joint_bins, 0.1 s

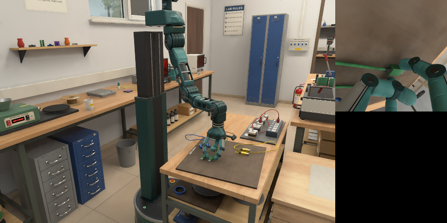R joints 30 25 68 5 -97 55, 466 -289 22, 5 -56 -83, 9 -82 56, 33, tips 0 27 112, 20 12 153, -21 12 152. Torso joints 774. Base. Camera 861 -1283 593, -52 80 -30, 84 54 -2

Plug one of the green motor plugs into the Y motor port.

128 128 128 128 128 128 57 128 128 128 128 128 128 128 128 128 128 128 128 128
